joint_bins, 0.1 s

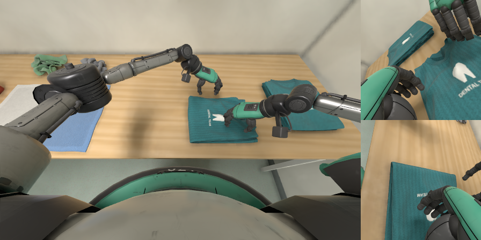R joints 38 89 -59 134 79 -47 -16, 312 -233 911, -8 -14 -99, 50 85 -16, 56, tips 15 11 124, 21 82 126, 4 82 125, -13 83 122, -28 85 109. L joints 73 8 -84 60 108 -52 -58, 500 -135 912, 0 -14 -99, 8 99 -14, 56, tips 15 -11 125, 21 -82 126, 4 -82 125, -13 -83 122, -27 -85 109. Torso joints 317. Base. Head 0 57. Camera 93 0 1356, 49 0 -87, 0 -100 0

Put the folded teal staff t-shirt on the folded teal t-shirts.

127 127 128 129 114 130 151 150 128 128 128 128 128 128 128 128 128 128 128 128 128 128 128 129 130 129 127 128 124 126 150 128 128 128 128 128 128 128 128 128 128 128 128 128 128 128 128 128 128 128 128 128
